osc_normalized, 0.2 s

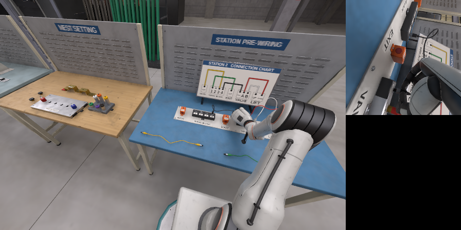R 809 -173 71, 77 -46 -45, 53 85 4, 0, tips 23 50 155, 27 78 158, 9 64 88, -14 62 79, -31 60 72. Base. Camera 19 177 780, 67 19 -72, 27 -96 0

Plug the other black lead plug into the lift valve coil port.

[-0.013, 0.000, -0.005, 0.000, 0.000, 0.000, 1.00, 0.003, 0.036, -0.023, 0.004, -0.025, -0.019, 0.000, 0.000, 0.000, 0.000, 0.000, 0.000, 0.000, 0.000, 0.000, 0.000, 0.000, 0.000]
